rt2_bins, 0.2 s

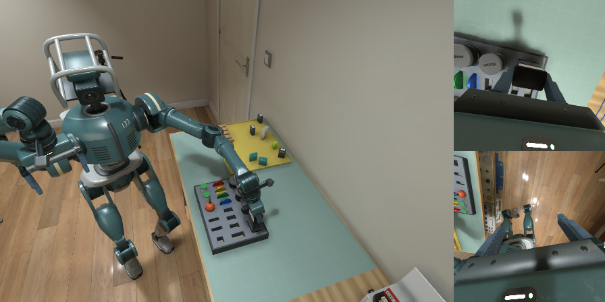R 355 -218 455, 0 0 -100, 0 -100 0, 110. L 655 288 128, 11 22 -97, 91 -42 0, 58. Base. Camera 1002 -220 984, -54 52 -66, 68 73 2

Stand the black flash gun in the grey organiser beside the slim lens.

0 128 128 128 128 128 128 0 128 128 122 128 128 128 144 128 128 128
